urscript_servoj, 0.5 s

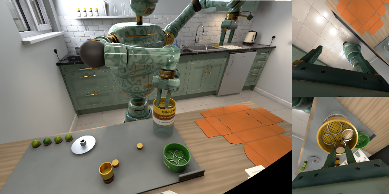R joints 104 35 -100 113 -135 117 -73, 442 -181 1029, 10 -25 -96, 94 35 0, 29. L joints -9 135 18 96 164 -101 49, 424 393 1232, 0 0 -100, 0 -100 0, 110. Torso joints 358. Base. Camera 781 -557 1366, -66 55 -51, 64 77 -2
servoj([1.8072, 0.6191, -1.7525, 1.9676, -2.3483, 2.0374, -1.2659]) # right
rq_move(187) # right
servoj([-0.1495, 2.3526, 0.3149, 1.6810, 2.8612, -1.7697, 0.8508]) # left
rq_move(0) # left
set_torso([0.358])
set_base([0.000, 0.000, 0.0000])

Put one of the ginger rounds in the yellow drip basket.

servoj([1.7576, 0.6194, -1.7499, 1.9649, -2.3882, 2.0219, -1.2517]) # right
rq_move(190) # right
servoj([-0.1476, 2.3538, 0.3149, 1.6795, 2.8641, -1.7723, 0.8510]) # left
set_torso([0.357])
set_base([0.000, 0.000, 0.0001])
